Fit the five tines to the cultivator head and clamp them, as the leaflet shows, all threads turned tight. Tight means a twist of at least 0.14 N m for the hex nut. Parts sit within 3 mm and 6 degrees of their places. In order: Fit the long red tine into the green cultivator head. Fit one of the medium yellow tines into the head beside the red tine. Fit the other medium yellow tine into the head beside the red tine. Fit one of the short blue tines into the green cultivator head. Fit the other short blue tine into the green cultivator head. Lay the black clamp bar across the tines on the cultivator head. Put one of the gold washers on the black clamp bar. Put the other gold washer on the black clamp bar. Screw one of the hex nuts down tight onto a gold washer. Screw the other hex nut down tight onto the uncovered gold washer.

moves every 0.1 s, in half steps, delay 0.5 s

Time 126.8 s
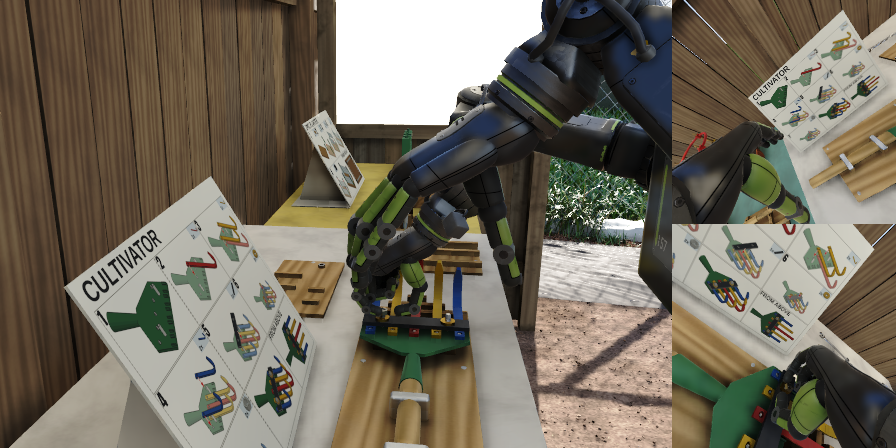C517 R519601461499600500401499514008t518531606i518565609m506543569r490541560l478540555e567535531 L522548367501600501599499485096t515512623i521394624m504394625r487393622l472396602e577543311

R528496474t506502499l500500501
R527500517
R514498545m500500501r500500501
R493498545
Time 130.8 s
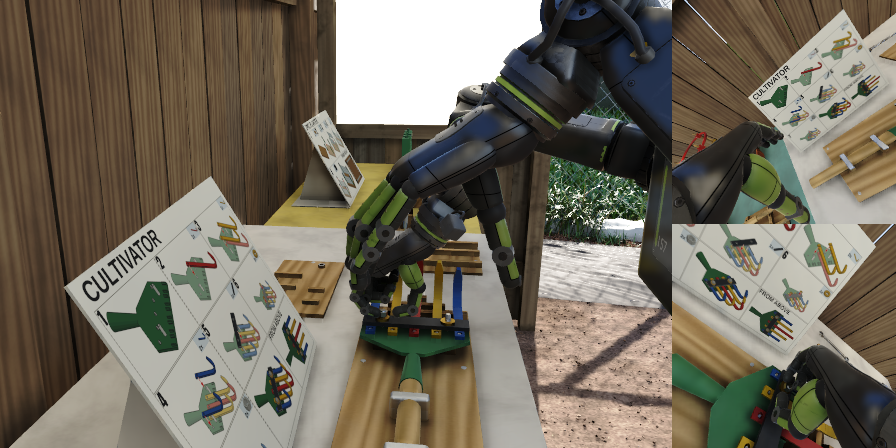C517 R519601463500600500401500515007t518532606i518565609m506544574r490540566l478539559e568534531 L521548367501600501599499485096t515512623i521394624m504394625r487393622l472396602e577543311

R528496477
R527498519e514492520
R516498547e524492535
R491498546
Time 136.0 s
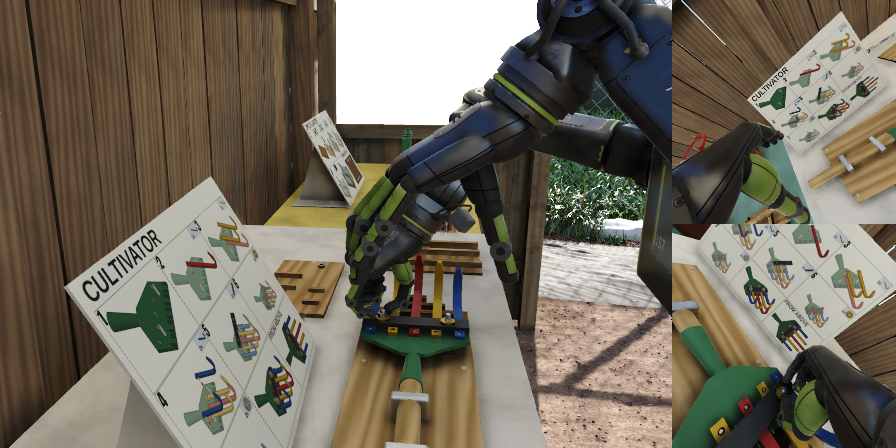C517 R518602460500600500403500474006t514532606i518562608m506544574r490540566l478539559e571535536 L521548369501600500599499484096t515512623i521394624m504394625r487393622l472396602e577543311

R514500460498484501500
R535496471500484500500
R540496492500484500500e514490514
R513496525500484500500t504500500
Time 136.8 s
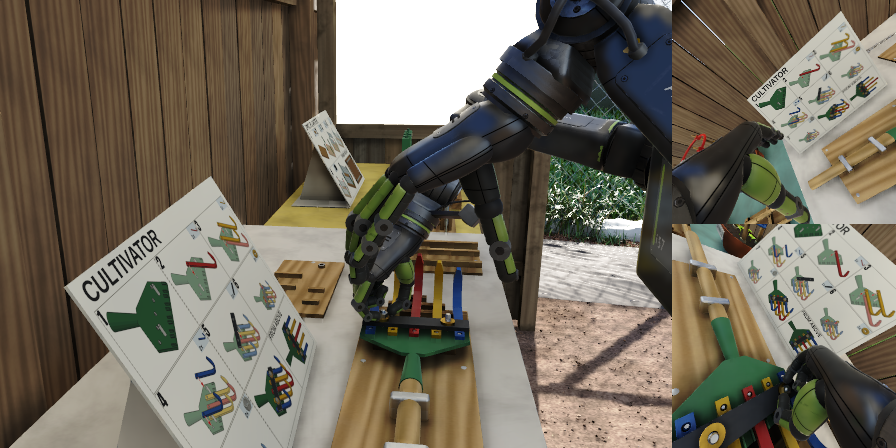C517 R520602461500600500413500450006t517532606i518562608m506544574r490540566l478539559e574535540 L522548368501600500599499484096t515512623i521394624m504394625r487393622l472396602e577544311

R526498460500484500500
R541496481498482501500
R538496505498482501500
R501498533500484500500
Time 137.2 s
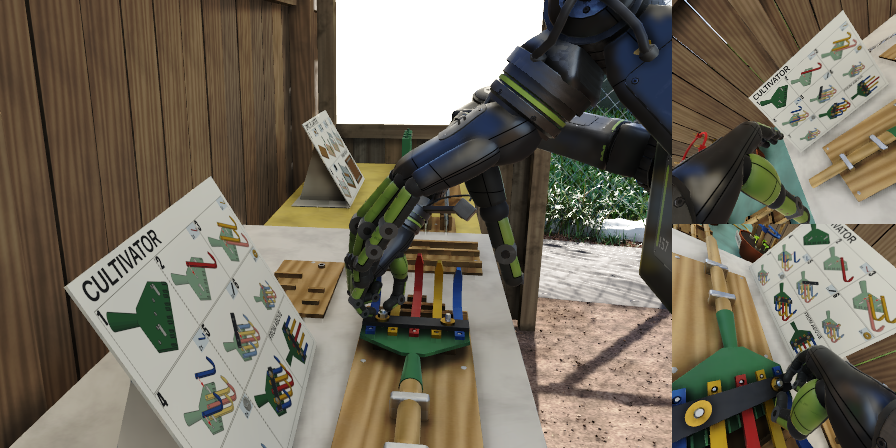C517 R514603464500600500420500440006t518532606i518562608m506544574r490540566l478539559e575536541 L522547368501600500599499485096t515512623i521394624m504394625r487393622l472396602e577543311

R472498539499486498500
R463498528500492500500e497500497
R463496518i499502501e492494491
R475494510i498503501
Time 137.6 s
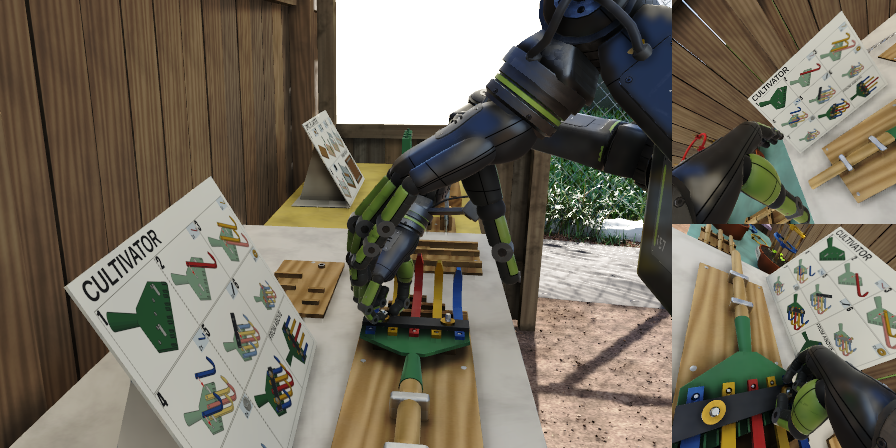C517 R520602460500600500428500431006t517531607i518562608m506544574r490540566l478539559e574536541 L522548368501600500599499484096t515512623i521394624m504394625r487393622l472396602e577544311

R487494506
R491496508i497505502
R489498509i497505502
Ri497506502
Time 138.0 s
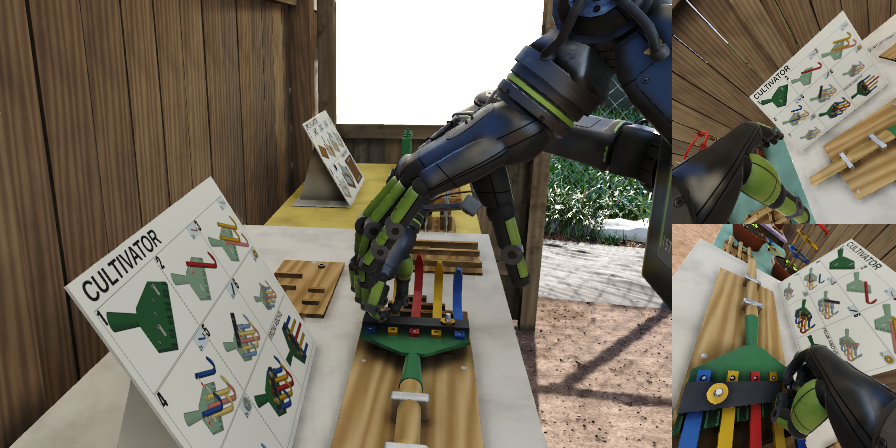C517 R519603461501600500436501423004t518532606i520559607m506544574r490540566l478539559e575537542 L523547366500600501599500485096t515512623i521394624m504394625r487393622l472396602e577543311

R488498510
Ri497507502
Ri499500500
Ri500497499
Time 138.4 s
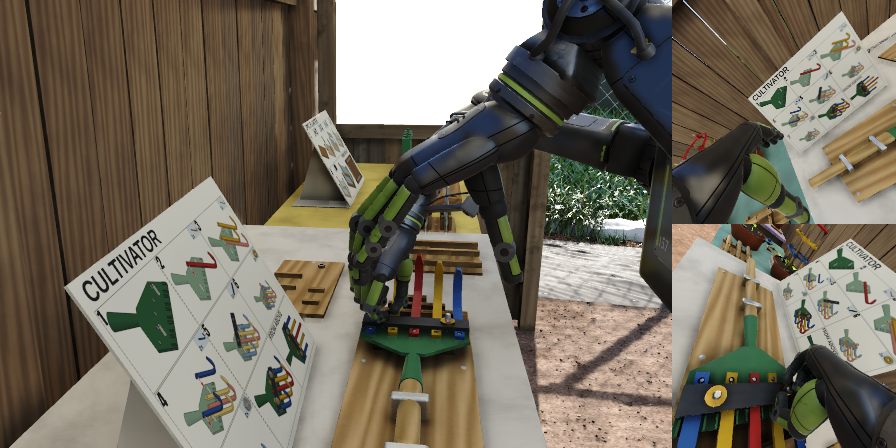C517 R519603461501600500435500424005t518532606i519560607m506544574r490540566l478539559e575537542 L522547368501600500599499484096t515512623i521394624m504394625r487393622l472396602e577543311

hold
R506496498i500498499
R506496498
Ri500499500
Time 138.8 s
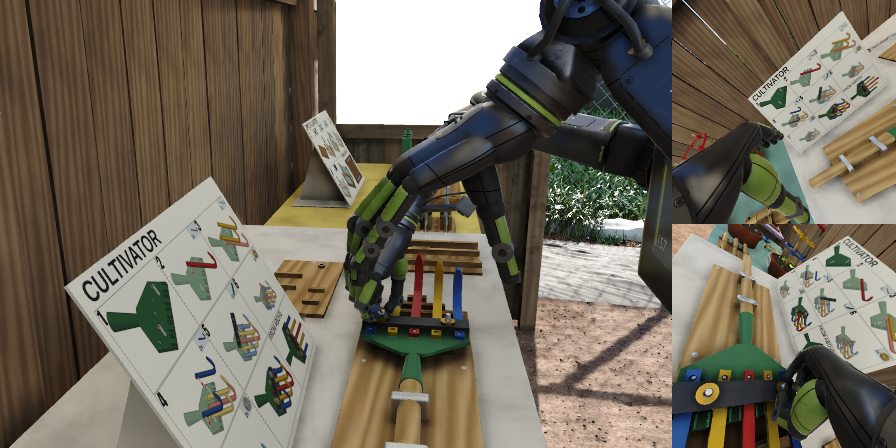C517 R517603463500600500434500425008t518532606i517566609m506544574r490540566l478539559e575537542 L521548368501600500599499484096t515512623i521394624m504394625r487393622l472396602e577543311

R503498500
hold
hold
R501498502t500504500i501495500
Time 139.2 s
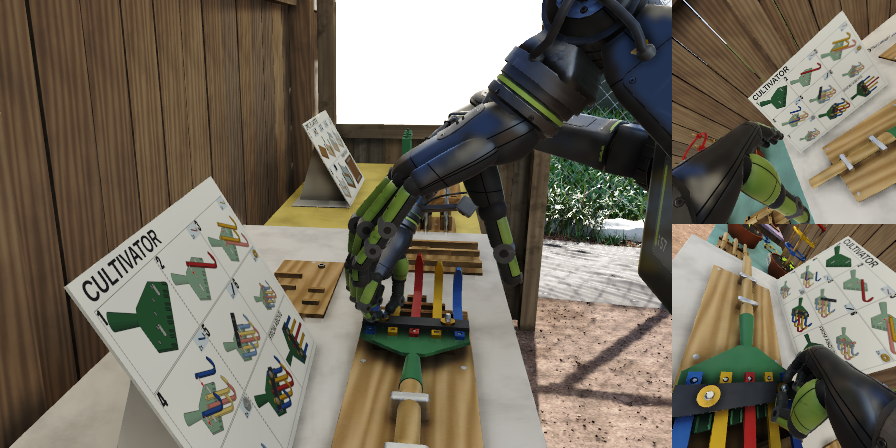C517 R518602462500600500434500425006t518532606i518563608m506544574r490540566l478539559e575537541 L522548368501600500599499485096t515512623i521394624m504394625r487393622l472396602e577543311

R500498503
Ri501495500
Rt500498500i500499500
Rt500505497i501494496m500500499r500500499l501500499
Rt501511493i502488492m500500497r500500497l501500497
Rt501512493
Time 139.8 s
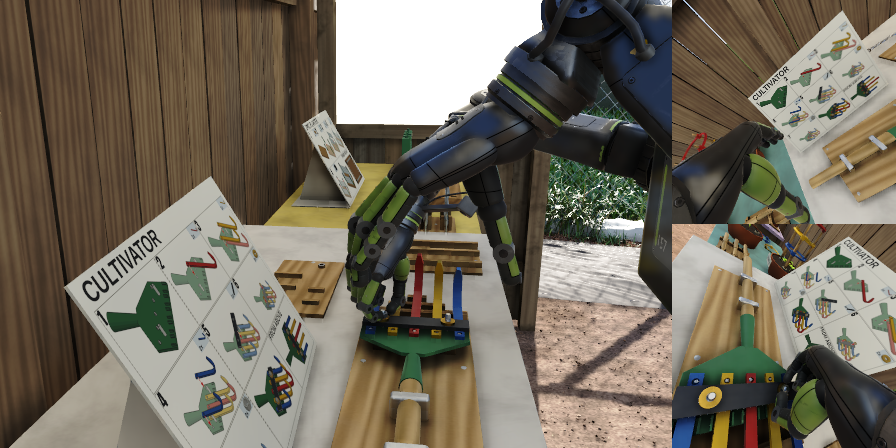C517 R518602461500600500434500425003t518533606i518560608m506544574r490540566l478539559e575537541 L522548368501600500599499484096t515512623i521394624m504394625r487393622l472396602e577543311

R501498504m500500497r500500497
Rt501513493i503487492m500500497r500500497l501501497
R501498504500502500500t502515491i504485490m500500497
R499498506500512500500t502516491i504484490m500500497r500500497
R499498506501522502500m500500497r500501497l500500498
R499498506501532502500m500500497l500500498
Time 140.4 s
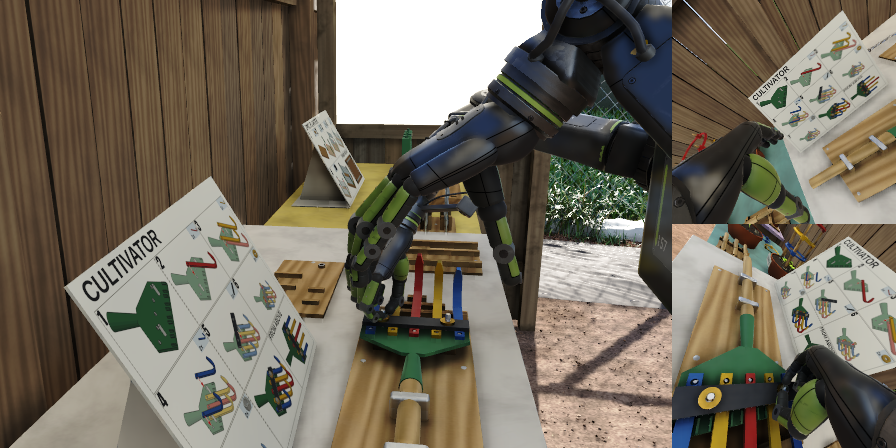C517 R518602461500600500434500425002t518534606i518559608m507544572r490540563l479539557e575537541 L522548368501600500599499485096t515512623i521394624m504394625r487393622l472396602e577543311

R498498507500536500500
R498498507500530500500m500500497r500501498l500501498
R498498507500522500500
R496498508500518500500
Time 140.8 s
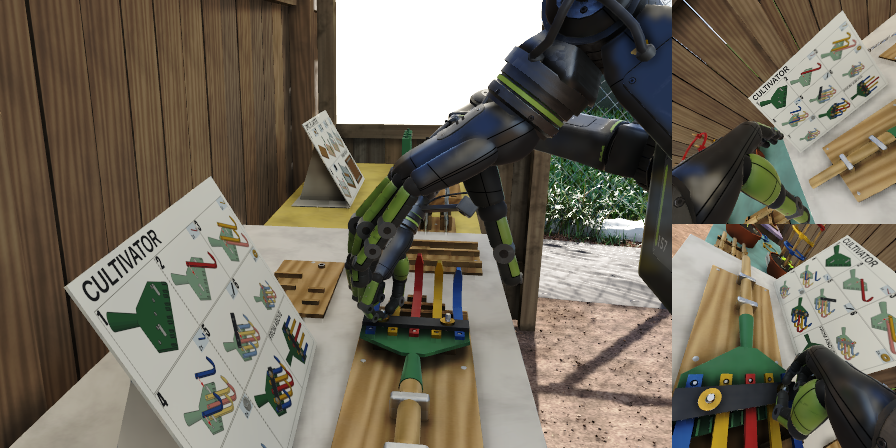C517 R518602461500600500430500428002t517534606i518559608m507544568r490540560l479540554e575536541 L522548368501600500599499485096t515512623i521394624m504394625r487393622l472396602e577543311

R496498508500516500500m500501499r500501499l500501499
R496498508500516500500
R501498502500496500500
hold
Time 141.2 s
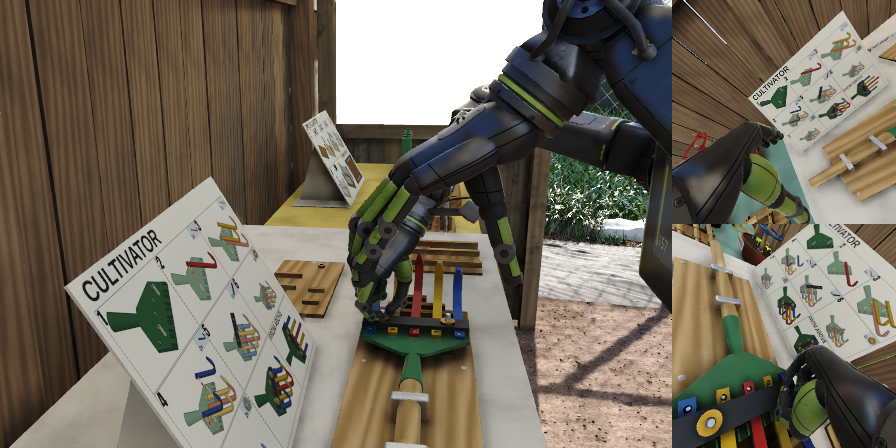C517 R518602461500600500418500443002t515534606i518559608m507544565r490541558l479540552e574535540 L522548367501600500599499485096t515512623i521394624m504394625r487393622l472396602e577543311

hold
hold
hold
R501498504500516500500t506516490r499501499
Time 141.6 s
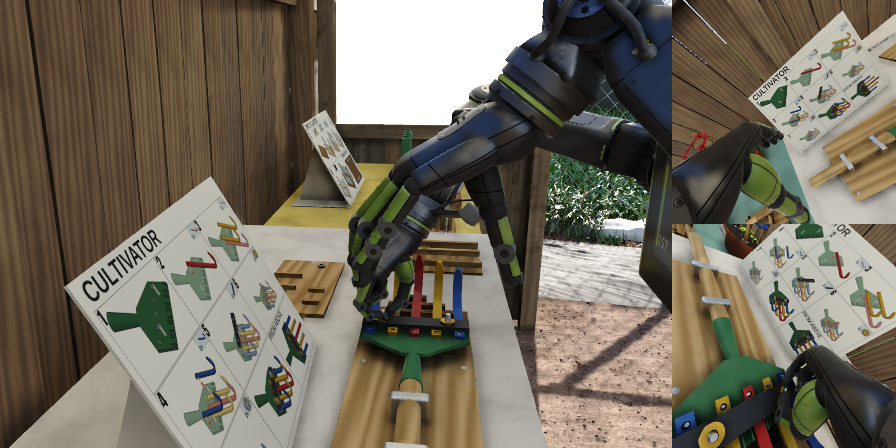C517 R518602461500600500412500452003t514534606i518558608m507545563r490542556l478542551e574535539 L522548367501600500599499485096t515512623i521394624m504394625r487393622l472396602e577543311

R499500506500530500500
R499500506500530503500
R499498508500522503500
R499498508500512500500t502515491i503487491
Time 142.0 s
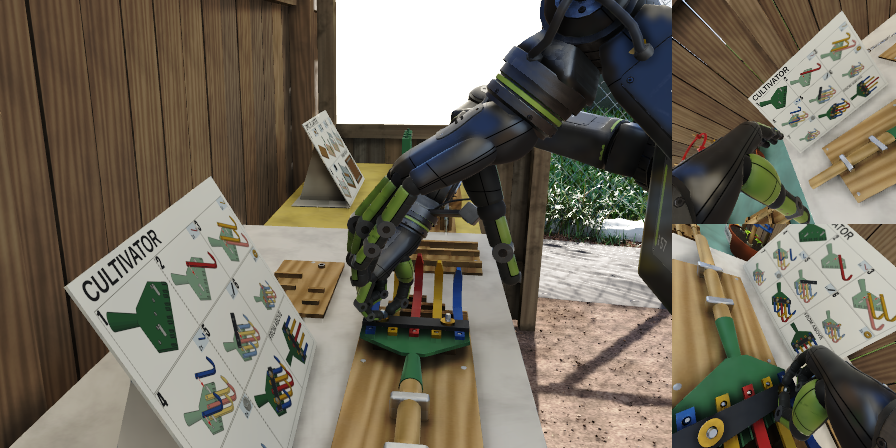C517 R518602461500600500414500448003t514534607i518558608m507545563r490542556l478542551e574535539 L522548368501600500599499484096t515512623i521394624m504394625r487393622l472396602e577543311

hold
hold
hold
R501498502500500500500
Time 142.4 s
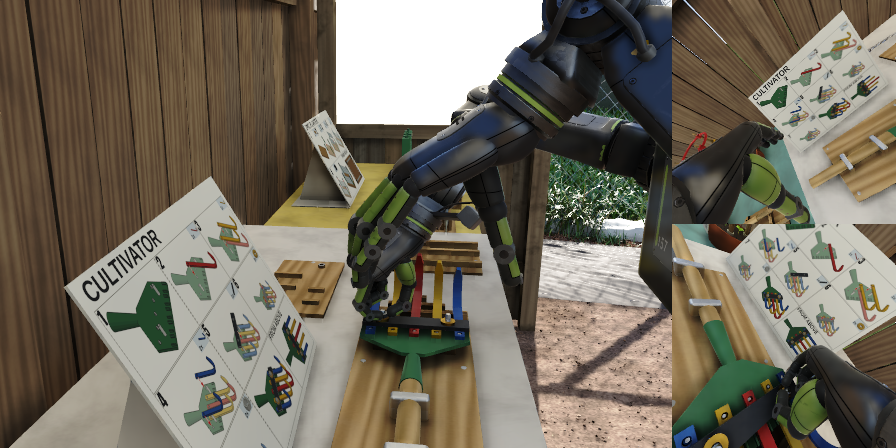C517 R518602460500600500408500462001t518535606i519556608m507545563r490543556l478542550e573535538 L522548367501600500599499485096t515512623i521394624m504394625r487393622l472396602e577543311

hold
Rt501512494i503486492
Rt500510495
hold
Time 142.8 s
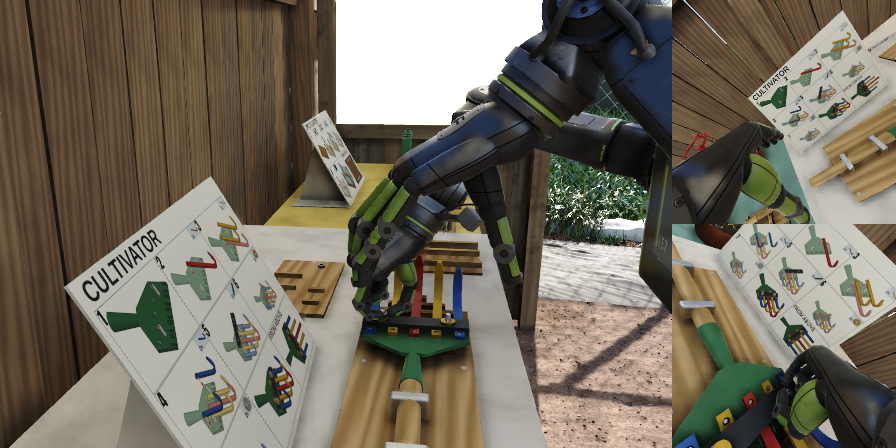C517 R518602460500600500406500466000t518535606i519556607m507545563r490543556l478542550e572535538 L522548368501600500599499485096t515512623i521394624m504394625r487393622l472396602e577543311

Rt501512493i503487492
Ri503486492
Rt500511494i502488493r500500501l500500501
Rt499502499i501496497m500500503r500499502l501499503
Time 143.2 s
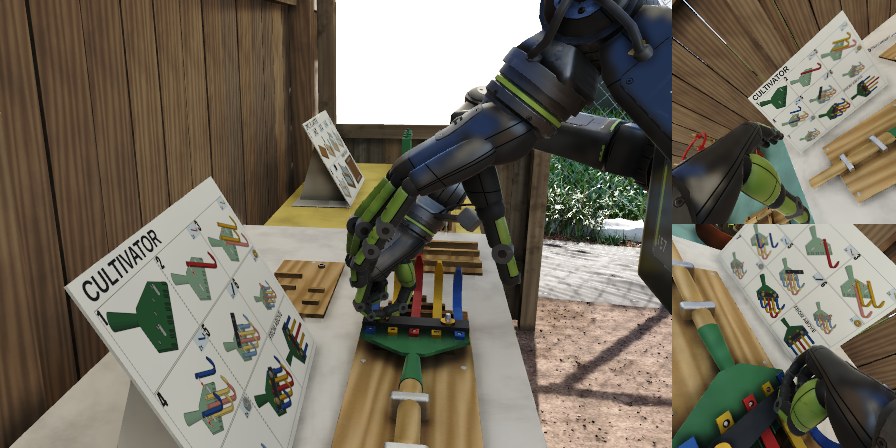C517 R517602460500600500406500466000t519542603i519552606m507545563r490543556l478542550e572535537 L522548368501600500599499484096t515512623i521394624m504394625r487393622l472396602e577543311

Rt498493501i499507500m500498508r500498505l501498506
Rt498488503i498512501m500499507r500498508
Rt498488504m500500506l500499503
Rt498491503m500500502l500500502
Rt499497500m500500504r500500502l500500502
R503498500t500500499r500500502
hold
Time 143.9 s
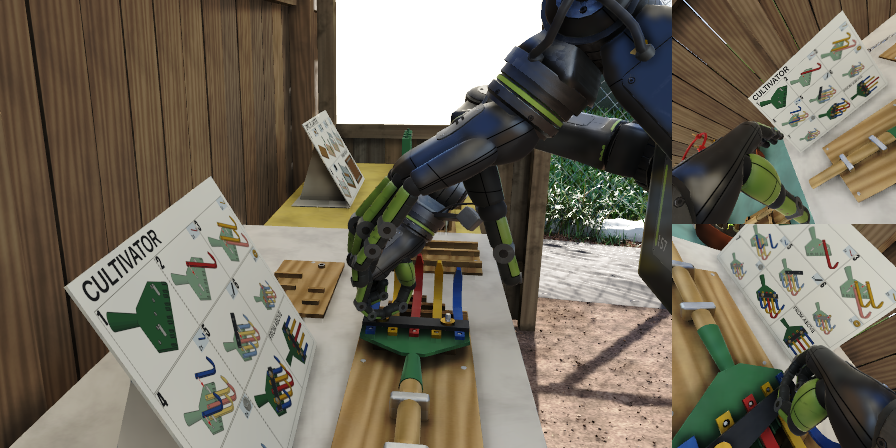C517 R518602460500600500406500466000t519540604i519555606m507543568r490541559l478540555e572535537 L522548368501600500599499484096t515512623i521394624m504394625r487393622l472396602e577543311

Ri500499500l501500501
R501498504500494500500t500501500
R499498508500480500500
R499498511500462500500l500499501
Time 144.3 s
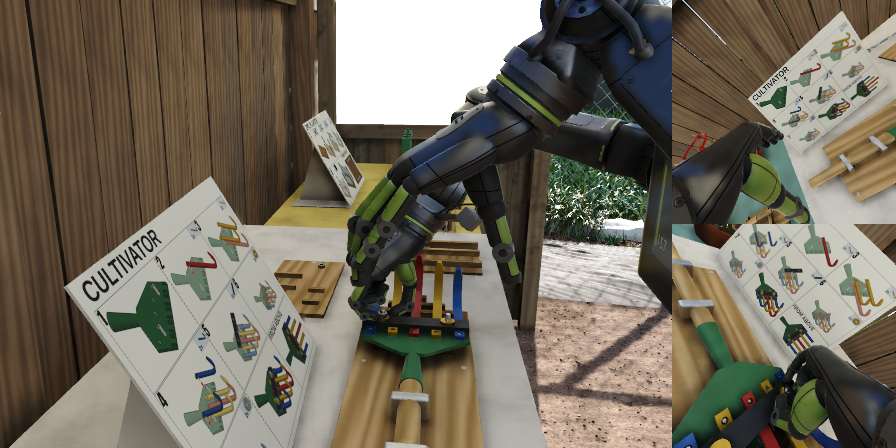C517 R518602461500600500406500466010t517529607i518564608m507543573r490540565l478540558e572535537 L522548368501600500599499484096t515512623i521394624m504394625r487393622l472396602e577543311

R502498509500446500500
R503498503498438501500
R501498502498434501500
R500496500498436501500
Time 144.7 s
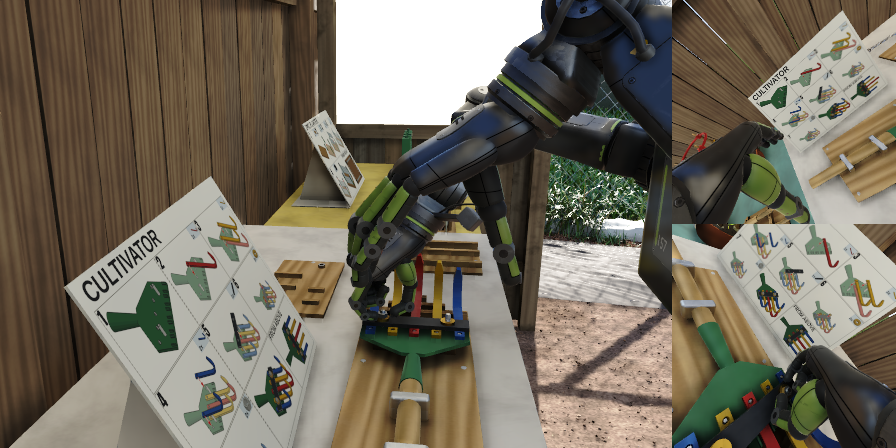C517 R518603461500600500407500462008t517530606i518563608m507543574r490540566l479540559e573535538 L522548368501600500599499485096t515512623i521394624m504394625r487393622l472396602e577543311

R500496500498458501500
hold
R504498502
R504498502
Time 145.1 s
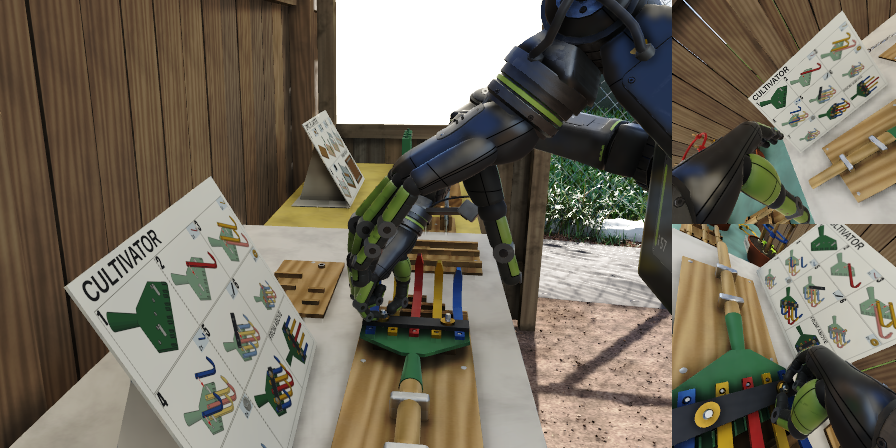C517 R517603462500600500429500429007t517531606i518563608m507543574r490540566l478539560e575537542 L522548368501600500599499484096t515512623i521394624m504394625r487393622l472396602e577543311

hold
hold
R500500503
R499500506
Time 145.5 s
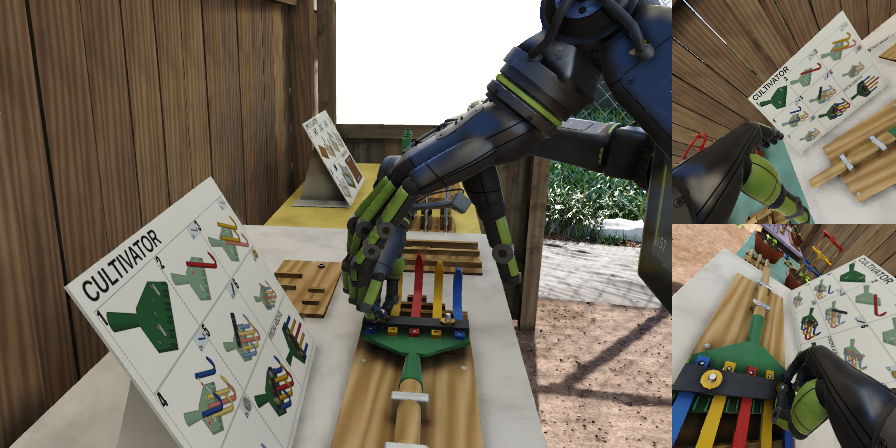C517 R517603462500600500449500414007t517531606i518563608m507543574r490540566l478539560e575541542 L522548368501600500599499484096t515512623i521394624m504394625r487393622l472396602e577543311

R499500506
hold
hold
R503498500t500503500i500497500
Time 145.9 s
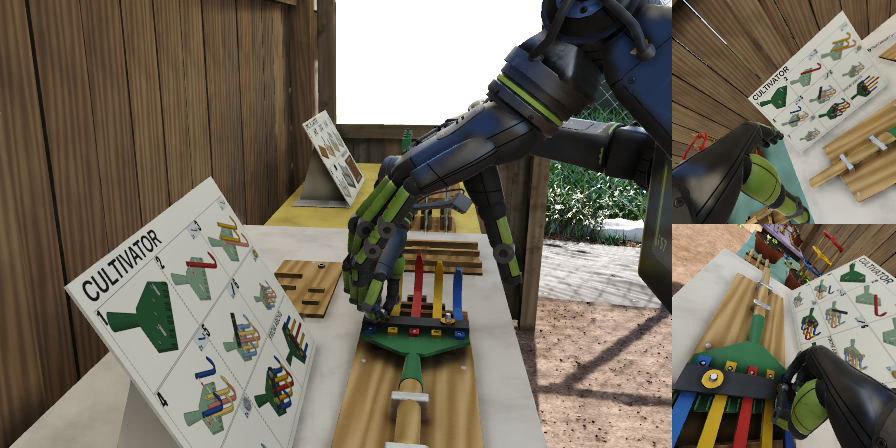C517 R517603462500600500449500414007t517531606i518563608m507543574r490540566l478539560e575541542 L522548368501600500599499485096t515512623i521394624m504394625r487393622l472396602e577543311

R504498499t500504500i500495500
Rt500504500
R503498500t500503500i500500501
Rt500501500i500501500
R503498500500502500500t501503497i501494497m500500499r500500499l501501499
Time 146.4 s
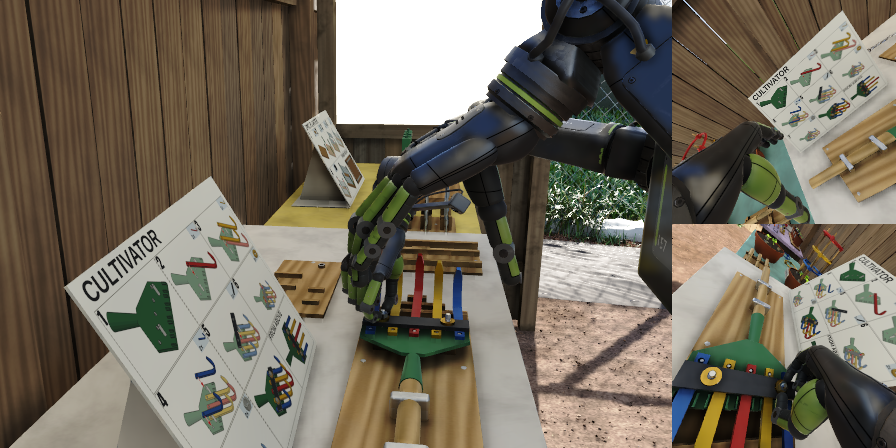C517 R517603463500600500449500414007t517531606i518563608m507543574r490540566l478539560e575541542 L522548368501600500599499485096t515512623i521394624m504394625r487393622l472396602e577543311

R503498500501514502500t501509494i502488493m500500497r500500497l501500497
R503498500501528502500t502514491i503484490
R504498502500538500500m500500497r500500497l501500497
R504498502499540498500t503515492i504484491m500500497r500500497l501501497
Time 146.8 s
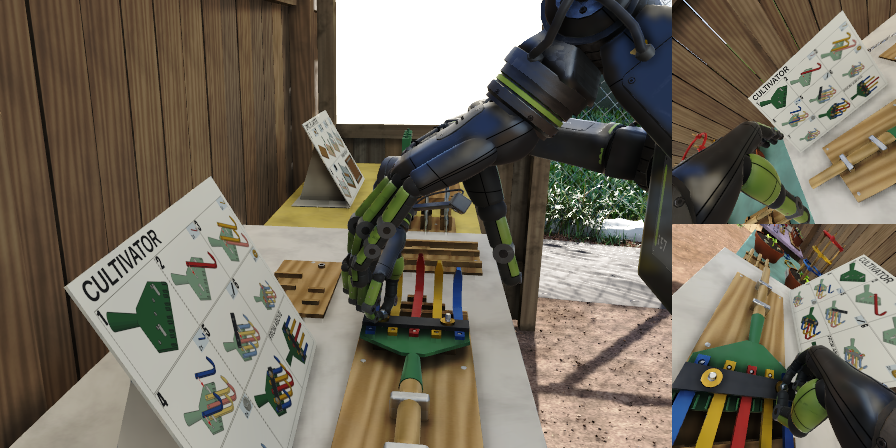C517 R517603462500600500449500414002t517535607i518561608m507543574r490540566l478539560e575541542 L522548368501600500599499485096t515512623i521394624m504394625r487393622l472396602e577543311

R503498500500538500500i502483490m500500497
R503498500500534500500m500500497r500500497l500500498
R503500500500522500500t504516491m500500497r500501497l500500498
hold
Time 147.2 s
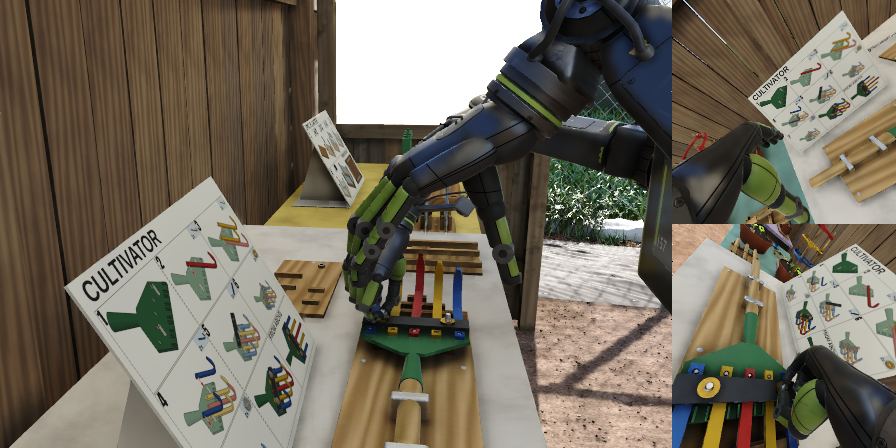C517 R517603462499600500437500422002t517535606i519559608m507544572r490540564l479539557e575539542 L522548368501600500599499484096t515512623i521394624m504394625r487393622l472396602e577543311

Ri503484490m500500497r500501497l500501498
hold
R503500500500502500500
R504500499500514500500t505516491i502484490m500501498r500501499l500501499
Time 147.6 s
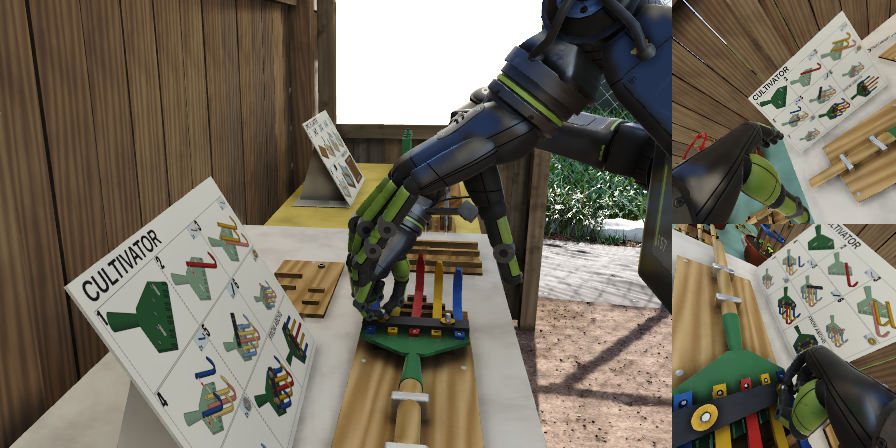C517 R517602462500600500419500442002t515534606i518559608m507544567r490540560l479540554e575535541 L522548368501600500599499484096t515512623i521394624m504394625r487393622l472396602e577543311

R506500498500528500500
R506500498500528500500
R503500497499520498500r500501499
hold
